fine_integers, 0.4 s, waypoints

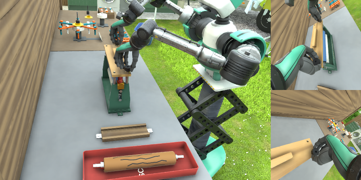R 560 -143 238, 1 1 -100, 61 -79 0, 24, tips 13 29 124, 21 67 125, 4 68 125, -13 64 122, -28 65 110. L 555 154 239, 1 1 -100, -44 90 1, 23, tips 17 -29 124, 21 -66 125, 4 -67 125, -13 -61 122, -28 -63 109. Base. Camera 741 958 664, -23 -80 -55, -97 22 8
56008,-14280,23819,-29705,-10109,-166,2387,1338,2867,12373,2122,6679,12535,377,6829,12536,-1276,6381,12170,-2780,6528,10954,55471,15442,23854,-7153,30494,160,2274,1707,-2872,12408,2141,-6607,12498,427,-6684,12515,-1267,-6135,12156,-2797,-6315,10883,0,0,0

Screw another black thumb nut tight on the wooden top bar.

56173,-14619,23877,-31346,1625,-61,766,1740,4316,11961,2034,6104,12352,392,6333,12386,-1278,6421,12174,-2773,6518,10953,55565,15577,23933,4761,31039,-10,862,1389,-4367,12008,2081,-5875,12302,462,-6165,12324,-1269,-6174,12160,-2791,-6360,10885,0,20,0
